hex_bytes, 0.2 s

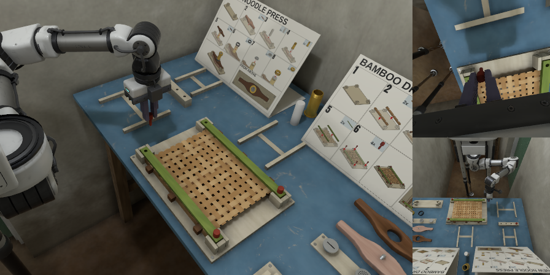R -114 613 689, 0 100 1, 79 0 61, 14. Base. Camera 739, 5 71 70, 100 -7 0

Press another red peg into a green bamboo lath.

6C36CD876800800800FEE800800800
